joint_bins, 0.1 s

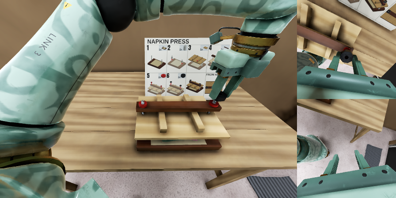R joints 144 101 -83 141 155 -117 20, 363 -341 148, 34 25 -91, 87 -45 20, 50. L joints 146 5 -109 74 163 -107 142, 552 1 171, -1 1 -100, 72 -69 -1, 36. Torso joints 141. Base. Head 34 41. Camera 233 47 358, 62 43 -66, 57 -82 0

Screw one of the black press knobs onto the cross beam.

128 128 128 128 128 128 128 116 128 129 128 129 127 129 128 60 128 128 128 128 128 128
